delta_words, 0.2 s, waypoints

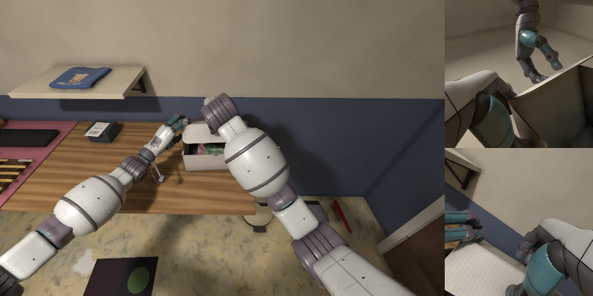R -38 473 652, -2 94 34, -7 -34 94, 52, tips 22 22 153, 30 94 154, 6 94 154. L -171 523 678, 42 28 86, -36 92 -13, 61, tips 21 -18 153, 30 -98 154, 6 -99 154. Base. Head 0 43. Camera 1504, 0 68 73, 100 0 0

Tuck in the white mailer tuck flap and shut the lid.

R left 10 down 11 near 6 tipaway 0 close 1t500500500i500500500m500500500 L up 1 tipaway 0 close 1t500500500i500500500m500500500 B500500500 E499500
